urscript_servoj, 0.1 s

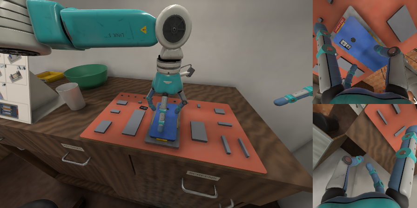R joints 50 66 -50 117 79 -93 57, 401 -298 146, 1 0 -100, 100 2 1, 12, tips 0 -13 123, 96 0 108, 0 12 123, -96 0 109. L joints 65 23 -68 90 -112 91 -13, 424 48 73, 0 0 -100, 2 -100 0, 60, tips 0 36 123, 94 0 111, 0 -37 123, -96 0 108. Torso joints 608. Base. Camera 161 19 292, 78 18 -60, 22 -98 0
servoj([0.8776, 1.1448, -0.8769, 2.0362, 1.3802, -1.6150, 0.9913]) # right
rq_move(231) # right
set_thumb([0.000, -0.013, 0.123]) # right
set_index([0.096, 0.000, 0.108]) # right
set_middle([0.000, 0.012, 0.123]) # right
set_ring([-0.096, 0.000, 0.109]) # right
servoj([1.1290, 0.3989, -1.1862, 1.5635, -1.9575, 1.5864, -0.2301]) # left
rq_move(134) # left
set_thumb([0.000, 0.036, 0.123]) # left
set_index([0.094, 0.000, 0.111]) # left
set_middle([0.000, -0.037, 0.123]) # left
set_ring([-0.096, 0.000, 0.108]) # left
set_torso([0.608])
set_base([0.000, 0.000, 0.0000])

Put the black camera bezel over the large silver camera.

set_index([0.097, 0.000, 0.108]) # right
set_middle([0.000, 0.013, 0.123]) # right
set_ring([-0.096, 0.000, 0.110]) # right
servoj([1.1289, 0.4383, -1.1790, 1.5698, -1.9420, 1.5781, -0.2922]) # left
rq_move(176) # left
set_thumb([0.000, 0.025, 0.123]) # left
set_index([0.097, 0.000, 0.108]) # left
set_middle([0.000, -0.025, 0.123]) # left
